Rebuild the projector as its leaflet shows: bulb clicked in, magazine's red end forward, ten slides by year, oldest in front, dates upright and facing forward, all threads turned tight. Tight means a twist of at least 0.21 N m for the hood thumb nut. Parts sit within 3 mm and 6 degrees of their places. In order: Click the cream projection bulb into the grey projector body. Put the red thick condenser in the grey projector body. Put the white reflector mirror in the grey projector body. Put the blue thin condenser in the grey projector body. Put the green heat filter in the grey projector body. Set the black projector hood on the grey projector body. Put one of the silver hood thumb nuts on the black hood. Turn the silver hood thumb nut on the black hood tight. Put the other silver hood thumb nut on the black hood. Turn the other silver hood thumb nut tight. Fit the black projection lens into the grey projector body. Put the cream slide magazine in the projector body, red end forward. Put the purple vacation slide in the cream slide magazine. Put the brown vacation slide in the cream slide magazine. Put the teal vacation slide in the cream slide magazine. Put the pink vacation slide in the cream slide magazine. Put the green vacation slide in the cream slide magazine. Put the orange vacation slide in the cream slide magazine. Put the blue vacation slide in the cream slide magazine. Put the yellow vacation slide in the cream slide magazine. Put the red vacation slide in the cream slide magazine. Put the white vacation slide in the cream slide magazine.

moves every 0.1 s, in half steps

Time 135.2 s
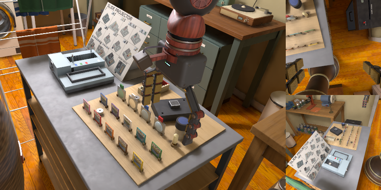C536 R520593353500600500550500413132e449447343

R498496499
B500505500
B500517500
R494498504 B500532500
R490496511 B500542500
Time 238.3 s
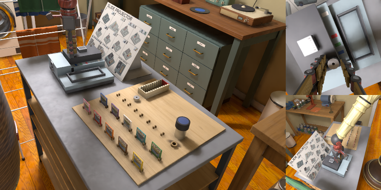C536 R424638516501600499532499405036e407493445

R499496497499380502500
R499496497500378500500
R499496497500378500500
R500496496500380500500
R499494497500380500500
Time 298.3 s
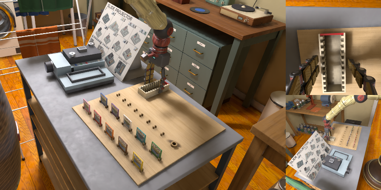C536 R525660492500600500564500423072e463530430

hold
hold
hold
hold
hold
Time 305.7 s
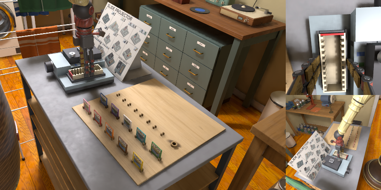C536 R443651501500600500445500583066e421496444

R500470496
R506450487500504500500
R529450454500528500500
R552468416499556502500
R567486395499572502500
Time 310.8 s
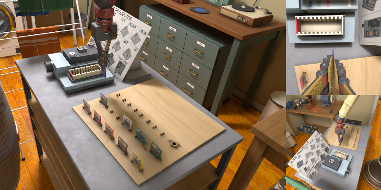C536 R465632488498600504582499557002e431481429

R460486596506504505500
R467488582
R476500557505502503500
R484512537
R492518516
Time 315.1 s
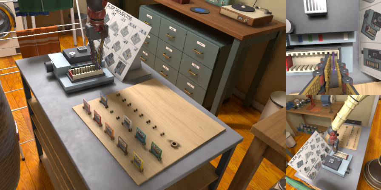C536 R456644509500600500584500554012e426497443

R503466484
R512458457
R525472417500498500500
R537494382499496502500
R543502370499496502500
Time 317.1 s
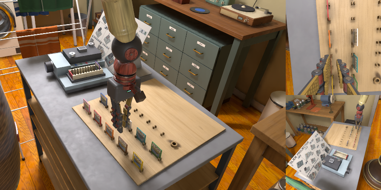C536 R494643401499600501577500563015e458476385

R511518468
R503518488
R499510497
hold
hold
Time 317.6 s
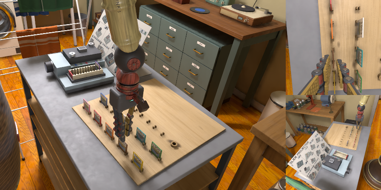C536 R496647397499600501577500564015e461479382

hold
hold
R500498500
hold
R500498500
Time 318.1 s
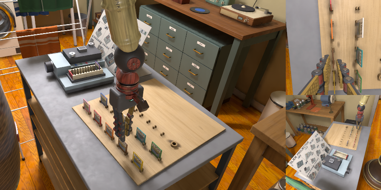C536 R496647397500600500577500564015e461479383

R500498500
hold
hold
R498510499
R496524498498502499500
R496530498
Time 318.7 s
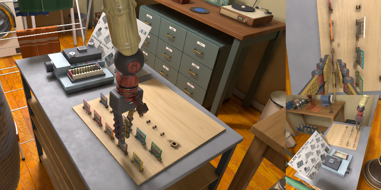C536 R496649397500600500577500564015e462482384

R498524499
R499510497500500500500
R497502496
hold
R498496499500500500485
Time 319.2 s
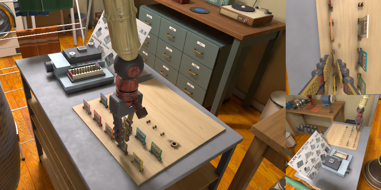C536 R495653397499600499577501563015e464485384

hold
hold
hold
hold
hold
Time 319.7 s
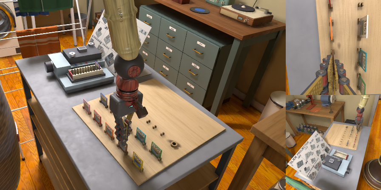C536 R496653397499600499577501563003e464485384

hold
hold
hold
hold
hold
hold
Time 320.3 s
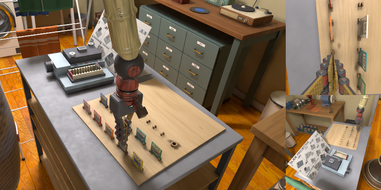C536 R496653397499600499577501563002e464485384

R498470499
R496442503
R488424530
R474426563502502501500
R463446598
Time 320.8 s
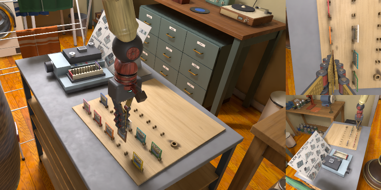C536 R493640403500600500578500563002e456474386

R456470617502504501500
R452486626502504501500
R452488626504504500500
R453486624506504501500
R452484621506504501500
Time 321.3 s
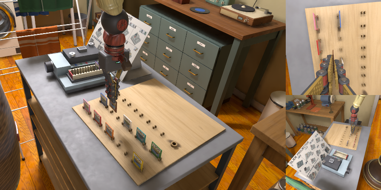C536 R482635434501600501580499560002e445472403

R451484623505504503500
R453486624505504503500
R453488624507504504500
R455486625
R451486623506502505500
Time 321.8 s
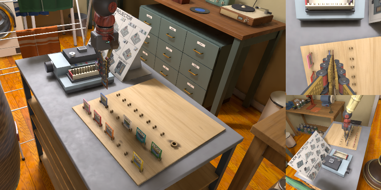C536 R470632463500600504582498557002e435475418

R453484624506504505500
R454484622506504505500
R454484618
R457488606505502504500
R464492592505502504500
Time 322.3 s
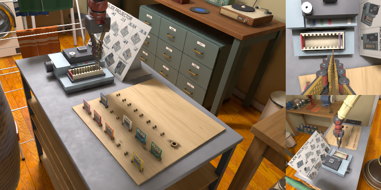C536 R457629497497600506583499555002e427480431

R476510562
R485524535504500502500
R493530510504500502500
R497520501
R500510496
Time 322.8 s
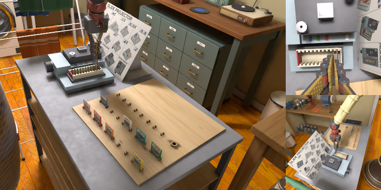C536 R454634507495600508584500555002e426487437

hold
hold
hold
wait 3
R498494495
hold
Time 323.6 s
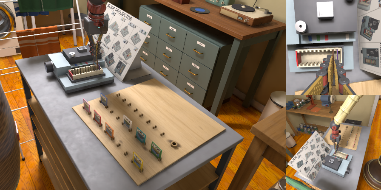C536 R454635506495600508584500555002e426488437

hold
hold
Re508508515
R498500499
R498504499502500501500
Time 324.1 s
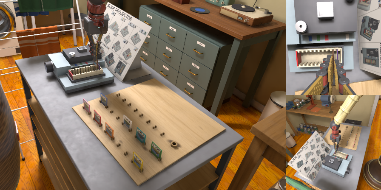C536 R454635507495600508584500555002e426487437

R497506496
R499504497
R500502496
R501502494
R500502496498500499500
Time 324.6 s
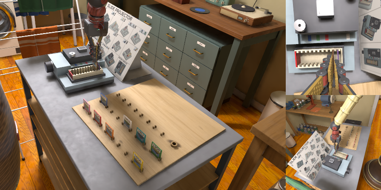C536 R454637506494599509584500555002e427488437

R499504497497500496500
R497504501495500496500
R495506502494500495500
R495506502492500494500
R496508503494500495500
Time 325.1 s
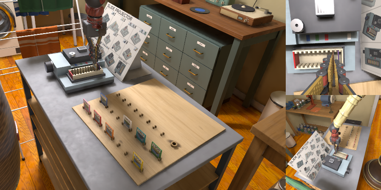C536 R453640507499600503584499555002e425491440

R497506501494500495500
R498506499495500497500
R498506499
R498506499
hold
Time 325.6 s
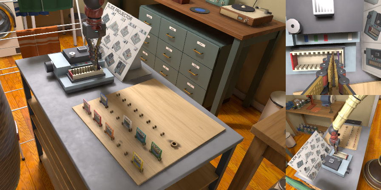C536 R453642508500600500584500555002e424494442

hold
hold
R499496497500500500510
R499496497500500500506
hold
hold
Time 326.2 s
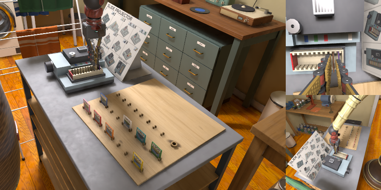C536 R453642508500600500584500555014e424494443

hold
hold
R502494492
R509482482
R518472462
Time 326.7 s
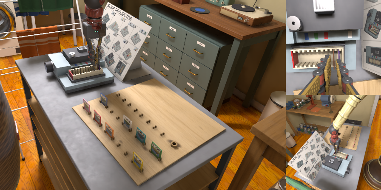C536 R454641506500600500584500555012e425493442

R539478430500498500500
R553492401500496500500
R562502386
R563500388500496500500
R561502388498496499503
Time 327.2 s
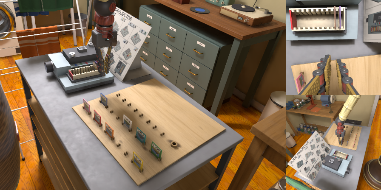C536 R467640483500600501582500557012e434485430

R561502388498496499503
R562502386498496499503
R564500387498496499503
R562502386498496499503
R563502388498496499503
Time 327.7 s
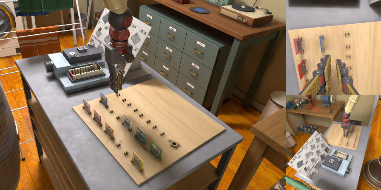C536 R486641452500600501580500560012e446482415

R561502388498496499503
R564502387498498499503
R562502386498498499500
R562502390498496499500
R558500399
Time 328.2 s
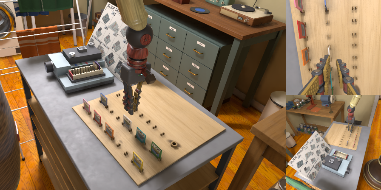C536 R502642424499600501578500563015e458481399

R550502411498498499500
R540504426498498499500
R531508446
R517516470498498499500
R506518487
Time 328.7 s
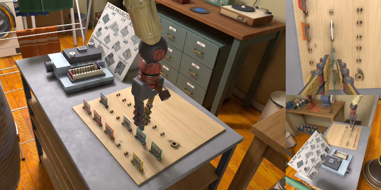C536 R511646410499600500577501564015e465484389

R499512497
hold
hold
R498496499501500498500
hold
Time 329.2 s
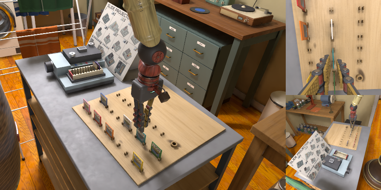C536 R511647410500600500577500564015e465485389

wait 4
R498496499
hold
hold
R499512497
R499524497
R497530496
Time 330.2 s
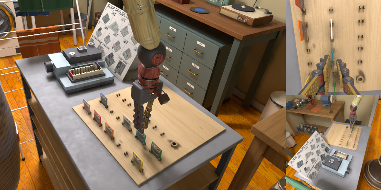C536 R511649410500600500577500564015e466487389

R498522499
R498510499500502500500
hold
hold
R499498497500500500485
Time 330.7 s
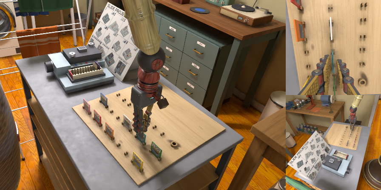C536 R511653410499600500577501563015e468490390

R499498497
hold
hold
hold
hold
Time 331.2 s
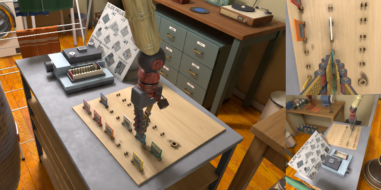C536 R511653410499600500577501563003e468490390

hold
hold
hold
hold
hold
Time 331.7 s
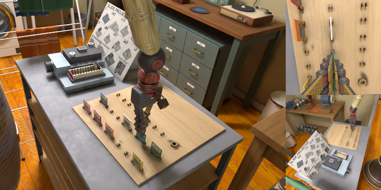C536 R511653410499600500577501563002e468490390

hold
R498470499
R496442503
R486418520
R468416542502500501500
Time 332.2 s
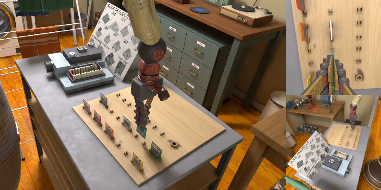C536 R510644411500600500577500563002e463482389

R452438575502502501500
R439468597502504501500
R433490610502504501500
R434490612504504500500
R431490609505504503500
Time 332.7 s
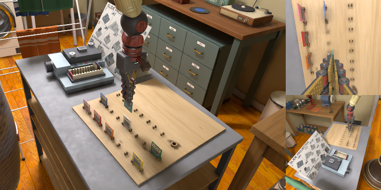C536 R495635435500600501579499561002e451476402

R430488606505504503500
R432490607505504503500
R431490609505504503500
R431490609505504503500
R430490611507504504500
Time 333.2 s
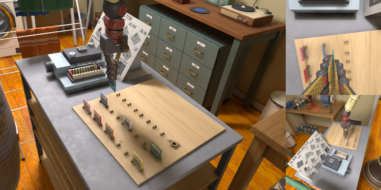C536 R477633463499600504581498558002e439476416

R431490609
R432490607505502504500
R432488607505502504500
R434490604506504505500
R442492592
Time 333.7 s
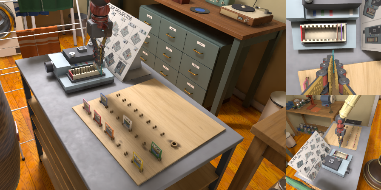C536 R460631491497600507583499556002e428480429

R451494578505502504500
R464504556
R475514537503502504500
R489518517
R496516503
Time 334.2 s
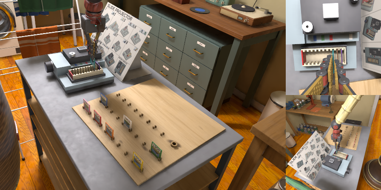C536 R451634505494600508584500555002e425485436

R499508497
hold
hold
hold
hold
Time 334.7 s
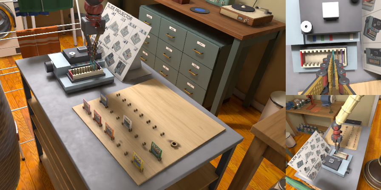C536 R451635505494599509584500555002e425486436

R499498497
R499500497502498501500
R499502497
R499504497
R499504497
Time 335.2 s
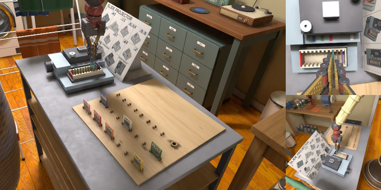C536 R451636505494599509583500555002e425487436

R500504496
R501504494
R500504496498500499500
R498504499497500496500
R495504502494500495500
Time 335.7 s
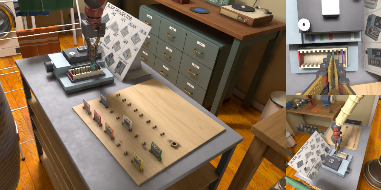C536 R451639505495600508583500555002e425489437

R495504502492500494500
R496506503492500494500
R496506503494500495500
R497508501495500496500
R498508499
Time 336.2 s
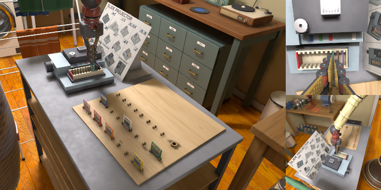C536 R450641506500600501583500555002e423492441

R498508499500500500500
hold
hold
hold
R497496496502500501510
R497498496502500501506
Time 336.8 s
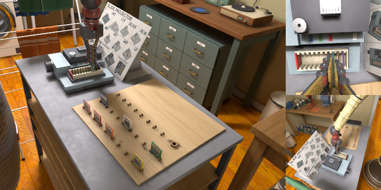C536 R450642506500600501583500555002e423493442

hold
R498496499
hold
R499496497
hold
